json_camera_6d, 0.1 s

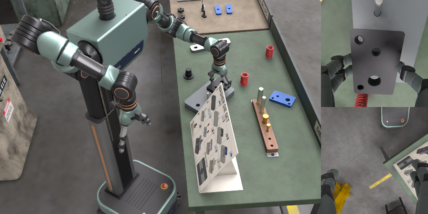R -94 100 1337, 8 71 70, 55 -62 57, 126, tips 0 -75 146, 12 74 147, -12 74 147. L 314 -118 2008, 9 72 69, -70 -44 56, 70, tips 0 45 145, 12 -42 146, -12 -42 146. Base. Camera 2358, -7 -71 -70
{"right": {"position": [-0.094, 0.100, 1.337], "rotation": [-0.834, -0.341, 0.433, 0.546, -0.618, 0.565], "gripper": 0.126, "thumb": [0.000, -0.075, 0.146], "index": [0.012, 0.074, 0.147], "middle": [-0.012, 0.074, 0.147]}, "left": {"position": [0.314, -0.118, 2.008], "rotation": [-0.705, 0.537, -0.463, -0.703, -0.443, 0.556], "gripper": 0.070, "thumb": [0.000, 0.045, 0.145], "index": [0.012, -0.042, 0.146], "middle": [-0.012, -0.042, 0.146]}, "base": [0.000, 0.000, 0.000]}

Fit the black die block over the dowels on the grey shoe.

{"right": {"position": [-0.091, 0.099, 1.337], "rotation": [-0.835, -0.343, 0.431, 0.546, -0.616, 0.567], "gripper": 0.126, "thumb": [0.000, -0.075, 0.146], "index": [0.012, 0.074, 0.147], "middle": [-0.012, 0.074, 0.147]}, "left": {"position": [0.313, -0.123, 2.001], "rotation": [-0.701, 0.535, -0.471, -0.708, -0.447, 0.547], "gripper": 0.056, "thumb": [0.000, 0.008, 0.136], "index": [0.012, -0.012, 0.140], "middle": [-0.012, -0.012, 0.140]}, "base": [0.000, 0.000, 0.000]}
